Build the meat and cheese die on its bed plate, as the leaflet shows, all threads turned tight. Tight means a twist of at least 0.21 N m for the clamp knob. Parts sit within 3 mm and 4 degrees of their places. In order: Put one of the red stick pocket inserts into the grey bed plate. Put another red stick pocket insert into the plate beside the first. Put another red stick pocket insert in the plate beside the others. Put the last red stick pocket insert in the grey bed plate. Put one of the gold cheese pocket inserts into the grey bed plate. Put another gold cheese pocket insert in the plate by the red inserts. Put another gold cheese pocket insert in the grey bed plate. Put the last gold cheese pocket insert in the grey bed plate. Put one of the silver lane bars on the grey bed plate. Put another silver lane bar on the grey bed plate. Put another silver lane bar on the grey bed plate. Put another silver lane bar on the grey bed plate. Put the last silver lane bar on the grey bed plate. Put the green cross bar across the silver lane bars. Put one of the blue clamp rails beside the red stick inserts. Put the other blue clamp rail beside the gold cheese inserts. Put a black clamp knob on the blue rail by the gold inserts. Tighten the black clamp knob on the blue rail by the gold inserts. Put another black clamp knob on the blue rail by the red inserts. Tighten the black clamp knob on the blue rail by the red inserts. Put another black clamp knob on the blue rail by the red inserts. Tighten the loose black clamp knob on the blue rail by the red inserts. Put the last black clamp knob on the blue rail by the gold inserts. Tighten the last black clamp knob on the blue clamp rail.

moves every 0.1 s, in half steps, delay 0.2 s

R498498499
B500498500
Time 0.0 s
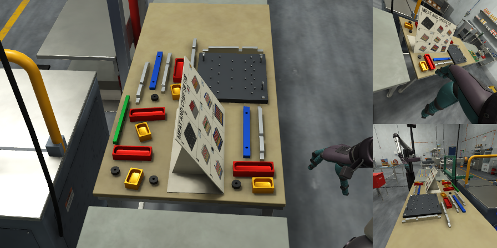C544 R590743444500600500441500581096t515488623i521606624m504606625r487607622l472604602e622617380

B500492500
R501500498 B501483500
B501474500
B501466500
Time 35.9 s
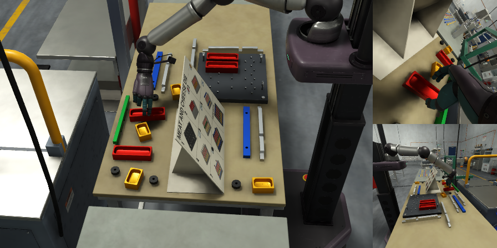C544 R452788572485599499505500400054t515512624i524581626m506581625r490540566l478539560e527687608

hold
R503502500
Rt500505500i500495500m500495500
hold
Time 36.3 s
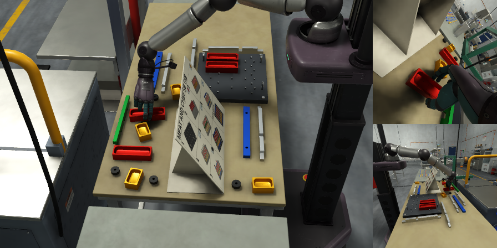C544 R452794572485599499505500400054t515512624i524581626m506581625r490540566l478539560e527691607

Rt500505500i500495500m500495500
Rt500504500i500494500m500495500
Rt500504500i500494500
Ri500497499m500498499
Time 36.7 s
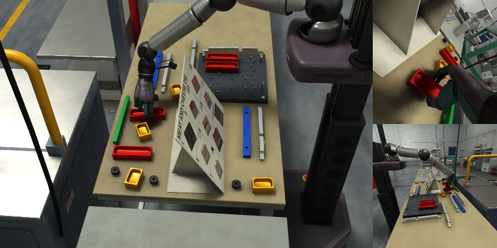C544 R452794572484599499505500400044t515517625i524576626m506576625r490540566l478539560e527691607

Rt501516497i499493498m500494498r500500498l501500498
Rt502527493i499488497m500490497r500500497
R502494501t503529492i499486497m499488496l501500497
R503476500t503529492i499484497m499486496r500500497
R504454501m499485496r500500497l501500497
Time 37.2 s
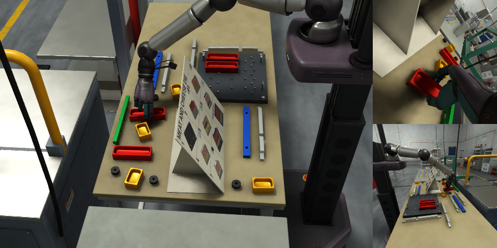C544 R452794572484599499505500400040t515519624i524574625m507575625r490540564l479539558e527691607

R519426509502494501500t502528492r500500497
R539408519500486503500t502529492r500500497l500500498
R562400533500478503500i498484496r500500497l500500498
R576402543502474504500
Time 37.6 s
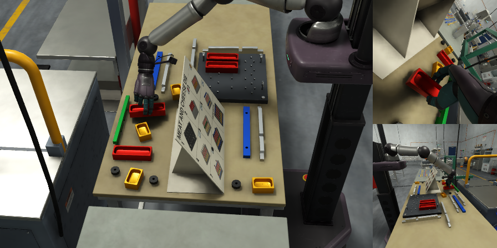C544 R454786573484599500506501400040t515519624i524574626m506574625r490540561l480539555e528686609

R583410554502470504500m500486496r500501498l500501498
R583420566503470505500
R580442581503474505500
R578464596503478505500r499501499l500501499
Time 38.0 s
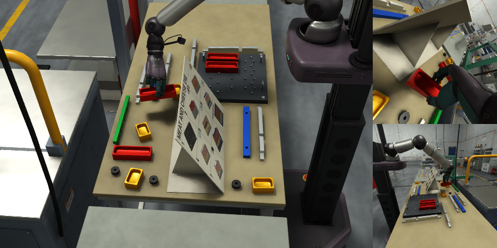C544 R466770580481598498521502402040t515519624i524574626m506574625r491540558l479540552e535669620

R580484600503482503500
R588494596503486500500
R600496583501488498500r500501499l500501499
R609496570500490494500
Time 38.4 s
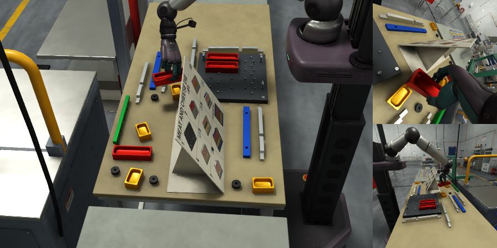C544 R479764596478598497534505406040t515519624i524574626m507574625r490541557l478541551e546660629

R617492558498490493500
R619494552498490490500
R621496550498488487500
R618504551499488486500
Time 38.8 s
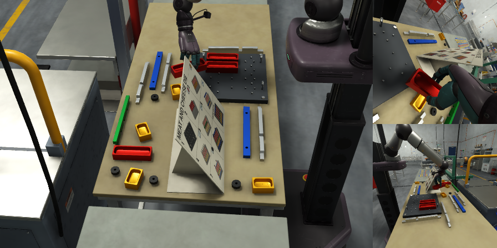C544 R497764608481598496540504408040t515519624i524574626m507574625r490542556l478542551e558656637

R613514544499486489500
R604522533498488493500
R586522517498492499500
R563518505499496504500
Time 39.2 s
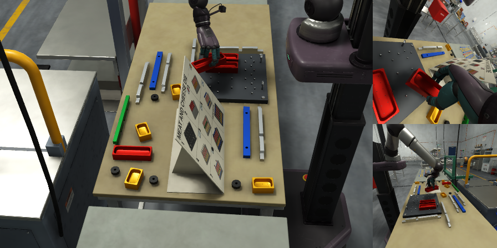C544 R517766617488599494546500411040t515519624i524574626m507574625r490542556l478542551e568652641

R537510498
hold
R505498497
hold
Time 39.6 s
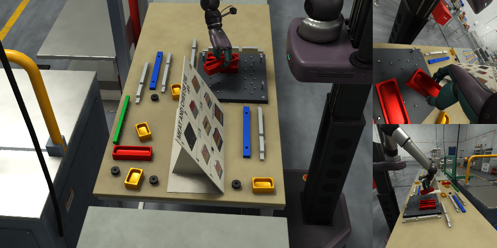C544 R527769618487599493549500413040t515519624i524574626m507574625r490542556l478542551e575652644

hold
hold
R503496497
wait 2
R504498498499508502500
R504500501499516502500
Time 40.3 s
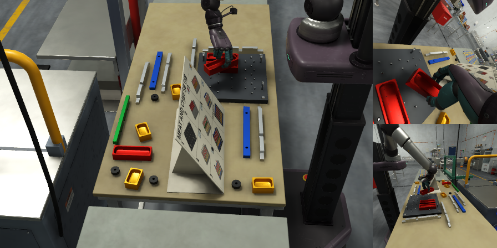C544 R527769618487599493549500413040t515519624i524574626m507574625r490542556l478542551e576652644

R506502505499528502500
R505504510500536503500
R504504511500544503500
R505504512499546502500
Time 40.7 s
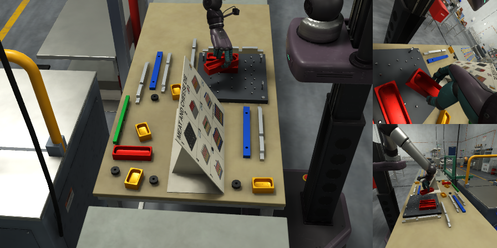C544 R528769618486599493542500409040t515519624i524574626m507574625r490542556l478542551e578652645

R506504511499548502500
R506506511499546502500
R505514510500544503500
R505526507500538503500
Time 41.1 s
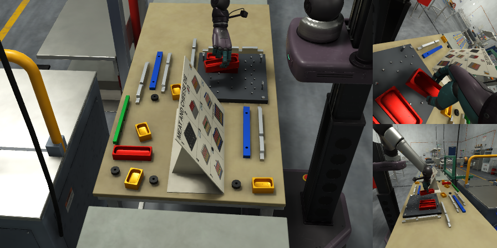C544 R528771621484599497517500401040t515519624i524574626m507574625r490542556l478542551e585652647

R503542505502526501500
R503552503500516500500
R503554500
R501548498
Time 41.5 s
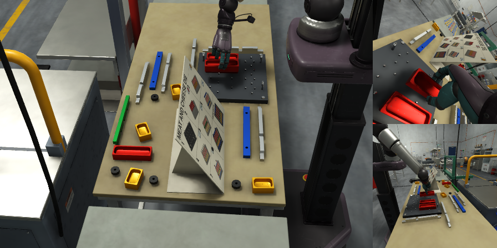C544 R529775623482598501494500400040t515519624i524574626m507574625r490542556l478542551e590655649

R503530497
hold
hold
hold
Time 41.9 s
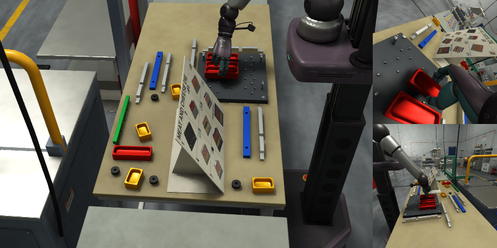C544 R529784623483599501490499400040t515519624i524574626m507574625r490542556l478542551e589662650

hold
R501498498
R501502498500500503500
R501506498
R501508498
R501508498
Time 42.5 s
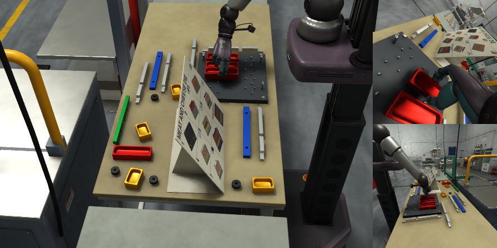C544 R529785623482598501491499400040t515519624i524574626m507574625r490542556l478542551e589663650

R501510498
R501510498
R501510498
hold
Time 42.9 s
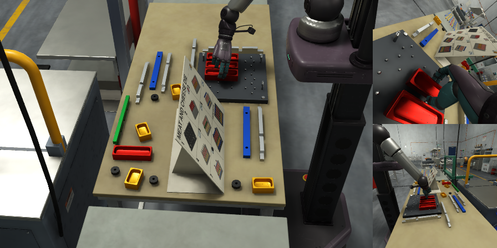C544 R528787623482598501490499400040t515519624i524574626m507574625r490542556l478542551e589665650

R503502497
hold
hold
R501500498t502515497i499492499m499493498
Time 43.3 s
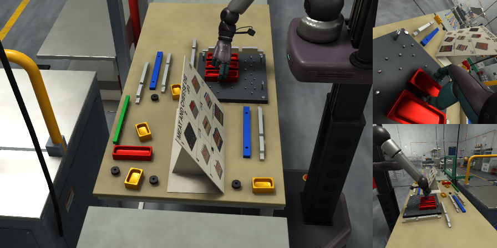C544 R528788623482598501490499400040t515519624i524574625m507574625r490542556l478542551e589666651

Rt501500500i500500501m500499500
Rt500498500i500502500m500502500
Rt500497500i500504500m500504500
Rm500503500
hold
R501494498t500497500
R501480498
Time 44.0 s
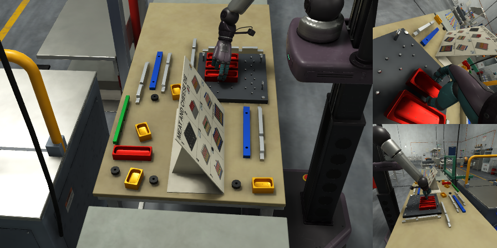C544 R528788623482598501490499400046t515516624i524578626m507578625r490542556l478542551e589666651

R501462498t500497500
R501446498
R501444498i500499500m500499500r500499502l500499501
R501452496t500501500r500499504l500498503
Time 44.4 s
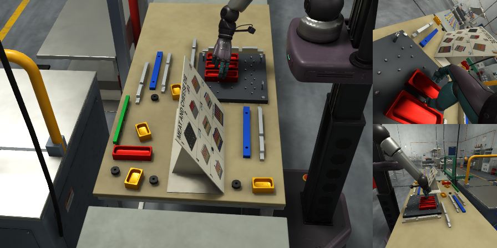C544 R528785623482598501490499400049t515514624i524578626m507578625r490542556l478542551e589664650

R501468498t500502500r500497504l501498506
Rr500499506l500500504
R501492498t500502500l500500502
Rl500500502
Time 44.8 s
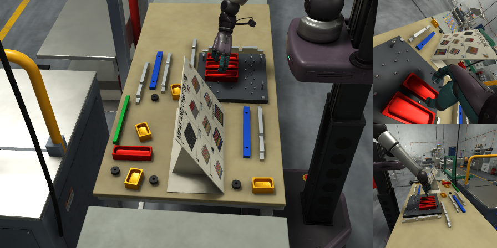C544 R528777623481598501490499400048t515515624i524577626m507577625r490540560l478540555e591657649

Rr500500502
Rr500500502
R501500498r500500502l500500502 B501500500
B508502500
B522505500
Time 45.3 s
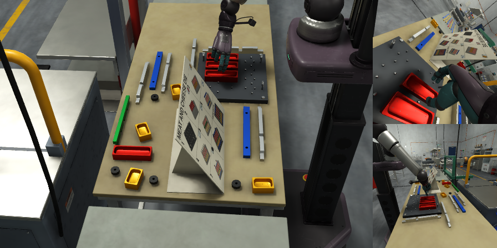C544 R528777623482598501490499400046t515516624i524577626m507577625r490540565l478540557e591657649

Rl501500501 B538509500
Rl501499501 B549512500
B555513500
B555513499
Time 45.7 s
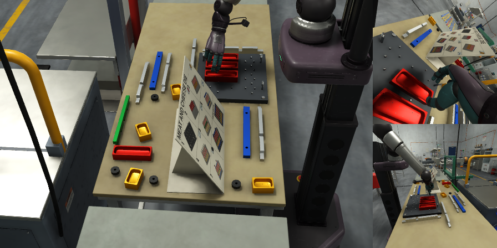C544 R518777622481598501490499400046t515516624i524577626m507577625r490540566l478540559e583657648

B549511499
B538509500
B524505500
hold
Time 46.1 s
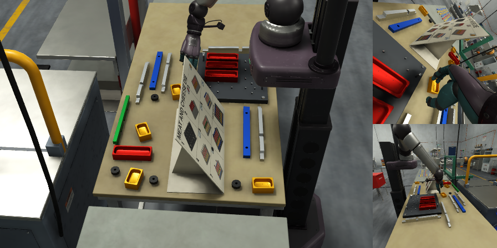C544 R494777618482598501490499400046t515516624i524577626m507577625r490540566l479539560e560657645

hold
hold
hold
hold
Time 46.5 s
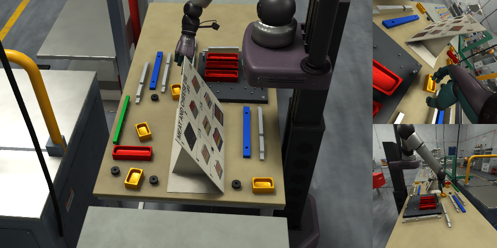C544 R492777618481598501490499400046t515516624i524577626m507577625r490540566l479539560e555656644

hold
hold
hold
R492496479500496500500
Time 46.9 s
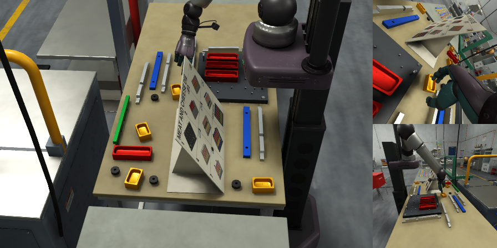C544 R491777618482598501490499400046t515516624i524577626m507577625r490540566l479539560e554657644

R476494458501492498500t500497500i500503500m500504500
R456492426501484498500
R443492404501480496500
R432490390501476496500
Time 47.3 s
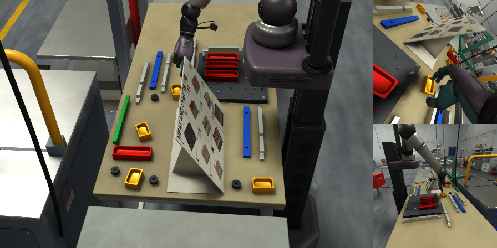C544 R489776614482598501493499400049t515515624i524579626m507579625r490540566l479539560e552656644

R429490384502476494500
R425490383505474491500
R425492383506474490500
R423494382506480490500
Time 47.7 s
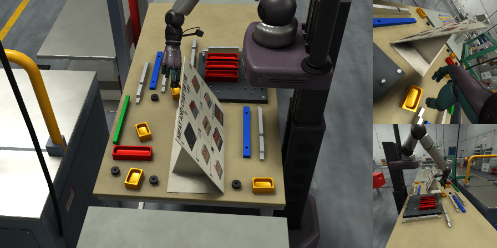C544 R477775596485599499507500400052t515513624i524580626m507581625r490540566l479539560e536656639

R429498378504486493500
R434498378501494493500
R437498378
R440496378497504497500
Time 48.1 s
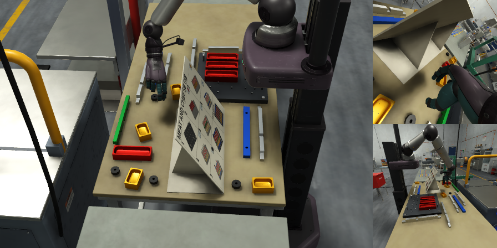C544 R464775576491600501518503402052t515513624i524580626m507581625r490540566l479539560e515655628

R441498376496506499500
R444500373494512498500
R447502373495516496500
R451508371497524497500
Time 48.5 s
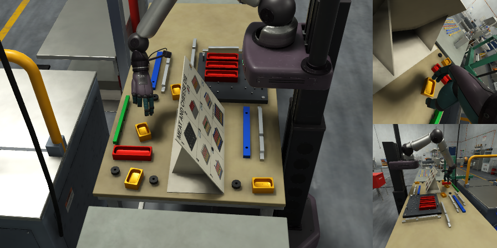C544 R454774555493600500517501401052t515513624i524580626m507581625r490540566l479539560e501658616

R458516372500528497500
R466534382500530497500
R469548398500526494500
R480554426500518494500
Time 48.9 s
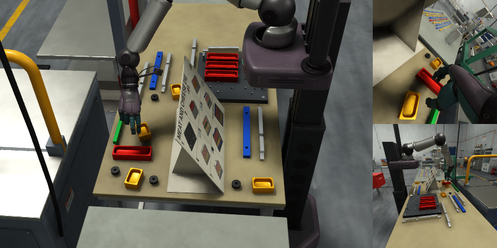C544 R445776533496600500503500400052t515513624i524580626m507581625r490540566l479539560e491661603

R486546453501510496500
R493530478
hold
hold
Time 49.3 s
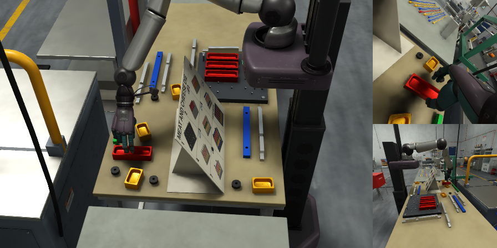C544 R441785521500600500493500400052t515513624i524580626m507581625r490540566l479539560e484669592

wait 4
R503498503
hold
hold
R503498503
hold
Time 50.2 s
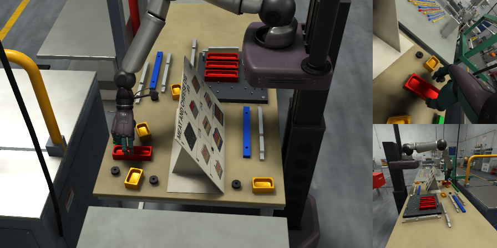C544 R441786520499600500492500400052t515513624i524580626m507581625r490540566l479539560e484670590

hold
R503514503498502499500
R503530503
R504540501
R503536500
R503524500
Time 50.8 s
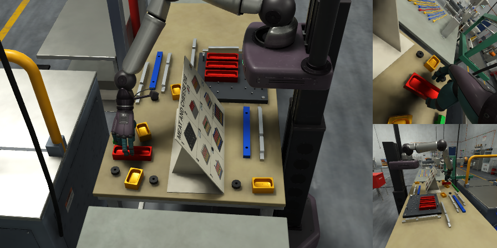C544 R441788521500600500492500400052t515513624i524580626m507581625r490540566l479539560e484672591

hold
hold
Rt500506500i500494500m500495500
hold
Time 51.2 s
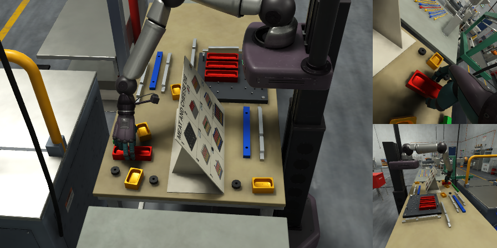C544 R442793521500600500492500400052t515513624i524580626m507581625r490540566l479539560e483677590

Ri500494500m500495500
Rt500499500i500498500m500495500
Rt500499500m500495500
Rt500510499i499493499m500496499r500501499l500500499
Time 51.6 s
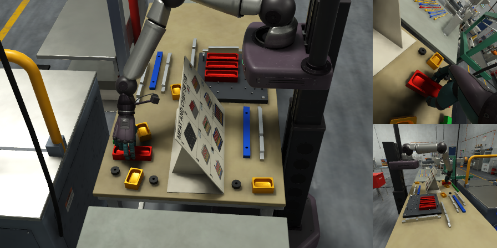C544 R442793521500600500492500400044t515517624i524576626m507576626r490540566l479539560e483677590

Rt502523495i499488497m499492497r500500497l500500497
Rt502531492i498485496m499489496l501500497
R502494501m499488496r500500497
R502476501t502530492i498484496m500487496r500500497l501501497
R504450501r500500497
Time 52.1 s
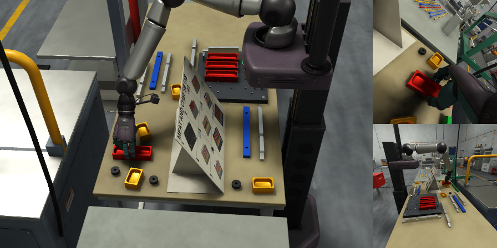C544 R442793521500600500492500400040t515518624i524574625m506574625r490540564l479539557e483677590

R517418505499496502500r500500497l500500498
R533396511499492502500r500500497l500500498e520406523
R546388533497488503500e534402543
R552392556497488503500e548404558
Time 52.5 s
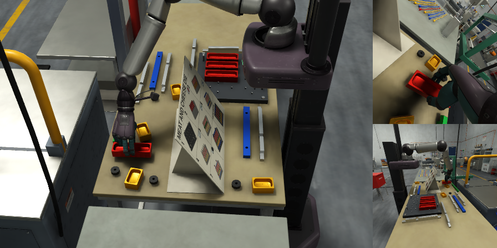C544 R442787521500600500492500400040t514519624i523574625m506574625r490540560l479540555e484671591

R548406585t503530492r500501498l500501498
R540420602499494502500
R533434617
R525446623r499501499l500501499
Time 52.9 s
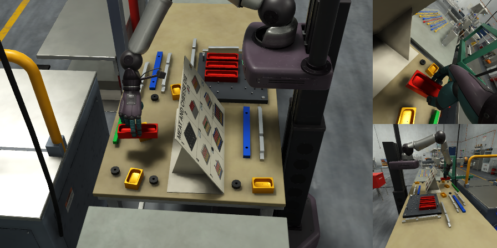C544 R450769528498600498498498400040t514519624i523574625m507574625r491540558l479540553e491654600

R521456630502500501500
R517464632502502501500
R518470633r500502500
R525472632503500500500
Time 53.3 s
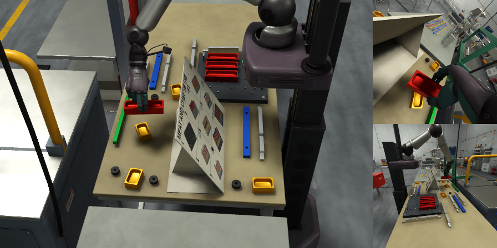C544 R454759549497600498500498400040t514519624i523574625m507574625r490541556l478541551e504646614

R535476630503496500500
R548480625503492500500
R563486619501488498500
R578490611503482497500
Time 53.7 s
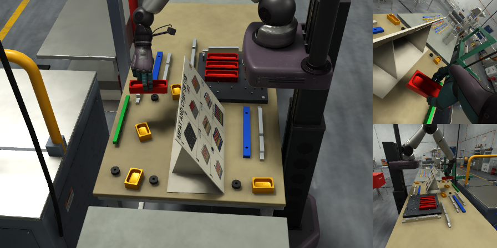C544 R458755572496600499500499400040t514519624i523574625m507574625r490543556l478541551e516643623

R593494598503478497500
R606500585503474497500
R618504569503470497500e559482518
R624510556503468497500e555480514
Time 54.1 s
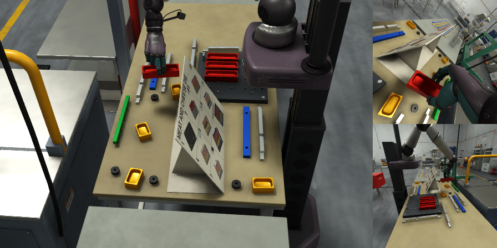C544 R470753591497600500509500400040t514519624i523574625m507574625r490543556l478541551e528641630

R627512543501466496500e550480510
R631516533501464496500
R633516527501464496500
R635516523503462497500
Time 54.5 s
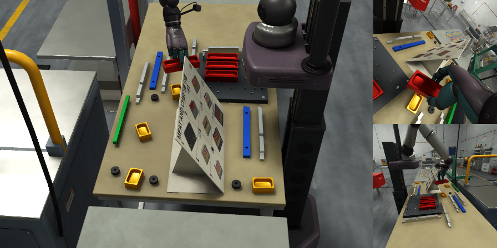C544 R490755602498600501527501404040t514519624i523574625m507574625r490543556l478541551e538637633

R636516518500462497500
R634516511500464497500
R626510491496468499500t504530492r500500499
R614506470493470499500
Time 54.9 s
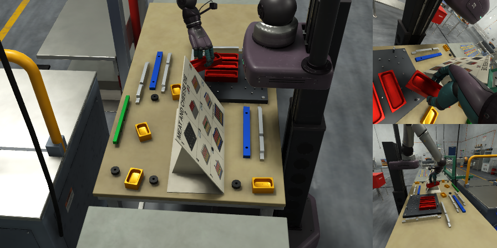C544 R513758607500600501547501412040t514519624i523574625m507574625r490543556l478541551e546634634

R608510459494468500500
R601520464498466499500
R585524476503470500500
R563520489503478500500
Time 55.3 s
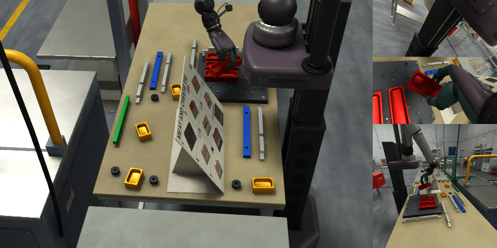C544 R533761604500600498563499422040t515519624i523574625m507574625r490543556l478541551e553632634

R537510495503488500500
R518502497501494498500
hold
hold
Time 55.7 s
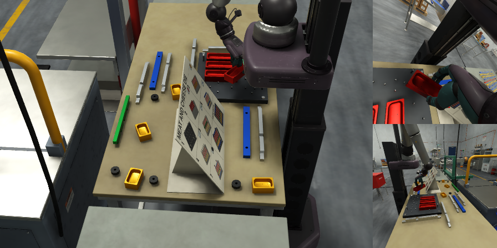C544 R545764601500600499574500432040t515519624i523574625m507574625r490543556l478541551e552632634

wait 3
R500498497
R498500496
hold
hold
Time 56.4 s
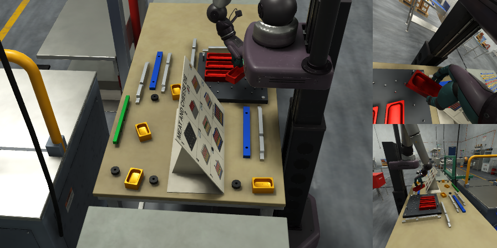C544 R546765601501600500574499433040t515519624i523574625m507574625r490543556l478541551e552632634

hold
R496500502500508500500
R490502505500518500500
R481504507500530500500
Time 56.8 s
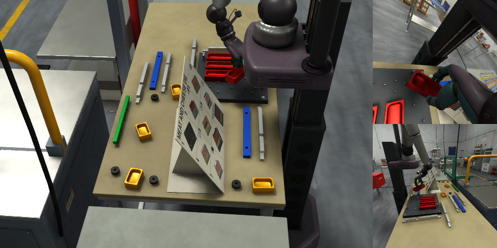C544 R545765601501600500574499433040t515519624i523574625m507574625r490543556l478541551e551633634

R475506507500538503500
R469510510500544503500
R469510510500548503500
R468510512500550500500
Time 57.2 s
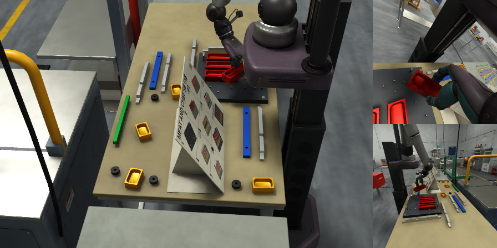C544 R543766602501600500564499423040t515519624i523574625m507574625r490543556l478541551e554634635

R467510511500550500500
R467510511500550500500
R467510511502548501500
R467510511502548501500
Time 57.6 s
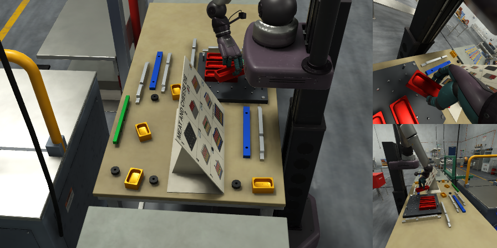C544 R537768604500600500540500408040t515519624i523574625m507574625r490543556l478541551e559637638

R468512509502548501500
R469518510500546503500
R474526509500540503500t502530492i499484497m499487496
R482542505500530500500
